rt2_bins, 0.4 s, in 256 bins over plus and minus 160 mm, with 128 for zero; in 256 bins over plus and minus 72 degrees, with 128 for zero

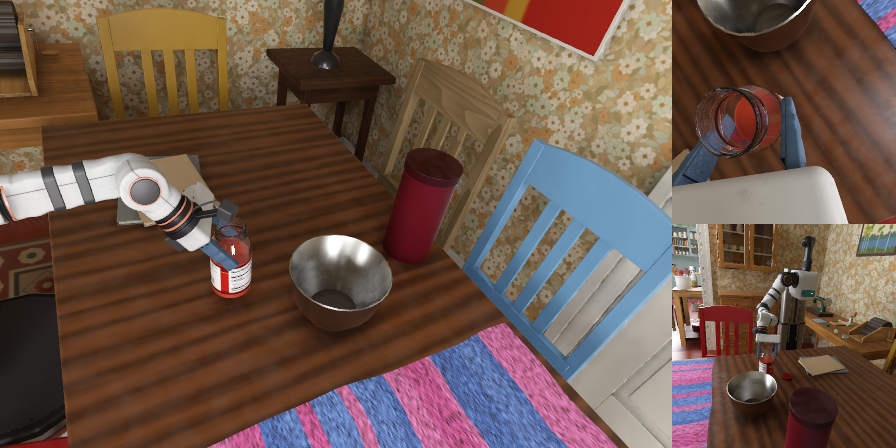R 488 -435 138, 58 -20 -79, -33 -94 -1, 74. Camera 314 -978 719, 45 63 -63, 87 -47 15

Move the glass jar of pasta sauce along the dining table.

0 87 88 118 128 128 130 86
